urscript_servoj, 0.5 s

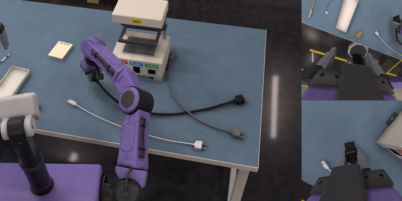R joints 121 9 54 57 -25 -82 26, 658 -57 61, 22 14 -97, 56 -83 0, 33. L joints 151 4 14 34 94 164 111, 515 245 357, 0 0 -100, 0 -100 0, 94. Torso joints 527. Camera -546 -360 1285, 66 4 -75, 3 -100 -2
servoj([2.1076, 0.1488, 0.9345, 0.9895, -0.4371, -1.4304, 0.4498]) # right
rq_move(166) # right
servoj([2.6441, 0.0774, 0.2421, 0.6000, 1.6446, 2.8570, 1.9290]) # left
rq_move(0) # left
set_torso([0.527])

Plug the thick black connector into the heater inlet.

servoj([2.2073, 0.2087, 0.7920, 1.1046, -0.4587, -1.3795, 0.8386]) # right
rq_move(192) # right
servoj([2.6464, 0.0808, 0.2491, 0.6063, 1.6501, 2.8443, 1.9438]) # left
